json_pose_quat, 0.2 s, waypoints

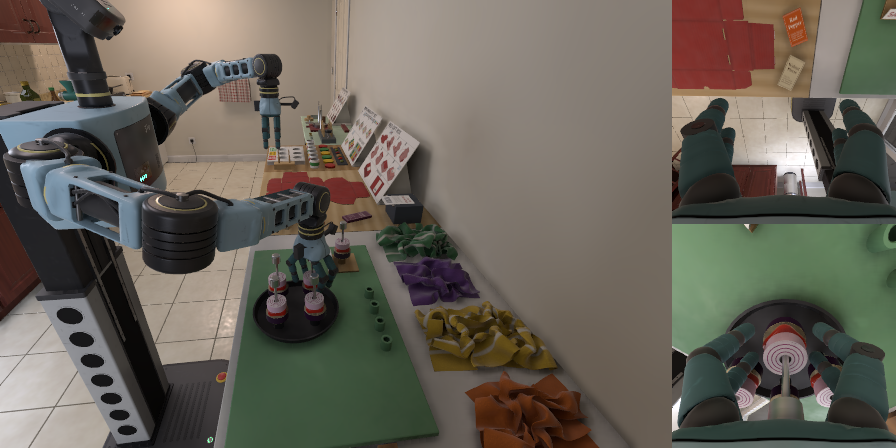R 495 -152 936, 0 0 -100, 70 -71 0, 59, tips 19 -38 131, 19 38 131, -19 38 131, -19 -38 131. L 401 305 1170, 0 0 -100, 0 -100 0, 112, tips 19 66 131, 19 -66 131, -19 -66 131, -19 66 131. Base. Camera 455 -787 1444, 13 87 -48, 99 -14 2
{"right": {"position": [0.495, -0.152, 0.936], "rotation": [0.002, -0.925, -0.379, -0.002], "gripper": 0.059, "thumb": [0.019, -0.038, 0.131], "index": [0.019, 0.038, 0.131], "middle": [-0.019, 0.038, 0.131], "ring": [-0.019, -0.038, 0.131]}, "left": {"position": [0.401, 0.305, 1.170], "rotation": [0.001, 1.000, 0.000, -0.001], "gripper": 0.112, "thumb": [0.019, 0.066, 0.131], "index": [0.019, -0.066, 0.131], "middle": [-0.019, -0.066, 0.131], "ring": [-0.019, 0.066, 0.131]}, "base": [0.000, 0.000, 0.000]}

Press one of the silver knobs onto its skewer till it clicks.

{"right": {"position": [0.496, -0.153, 0.927], "rotation": [0.002, -0.925, -0.379, 0.000]}, "left": {"position": [0.402, 0.304, 1.170]}}
